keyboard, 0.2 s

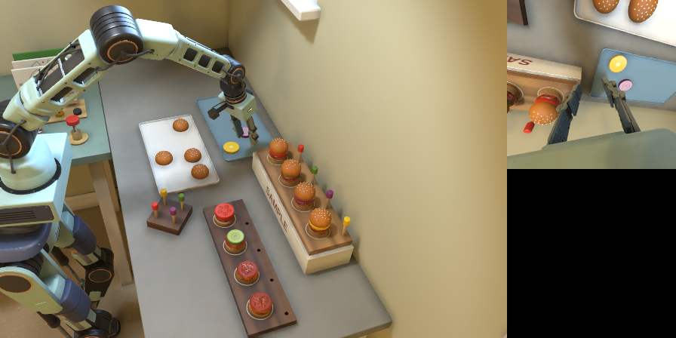R 18 916 1124, 20 96 20, -74 1 67, 50. Base. Camera 1044, 3 69 73, 100 -4 0

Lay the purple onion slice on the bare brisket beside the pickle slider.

> a1 r4 w8 z16
